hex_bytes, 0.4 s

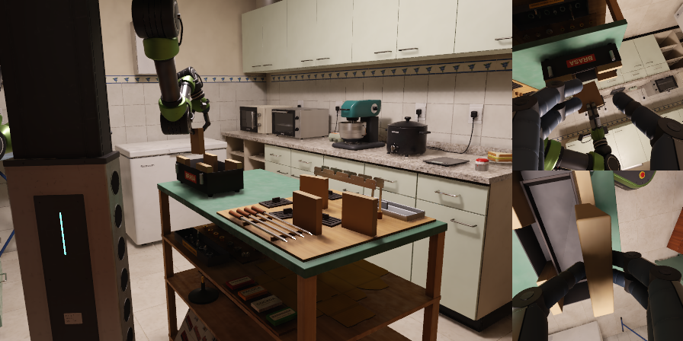R -267 176 1740, -16 98 -8, -88 -18 -44, 20, tips 0 -20 145, 12 17 146, -12 18 146. L -600 149 1562, 58 60 55, -44 -34 83, 33, tips 0 26 146, 12 -25 147, -12 -25 147. Base. Camera 440, 0 20 98, 100 2 0

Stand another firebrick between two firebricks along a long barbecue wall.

7B58338098038077DBF618008008008008008008008008008098097FF800800800BCB800800800800800800800800800800800800
